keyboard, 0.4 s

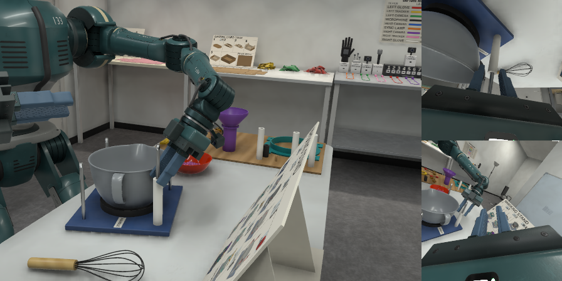R -216 132 579, 79 1 61, 44 -71 -55, 20. L -92 317 766, -53 80 -27, 46 0 -89, 31. Base. Camera 439, 1 29 96, 100 -4 0

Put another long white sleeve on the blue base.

L> d31 r63 w37 i3 e2 l5 z5
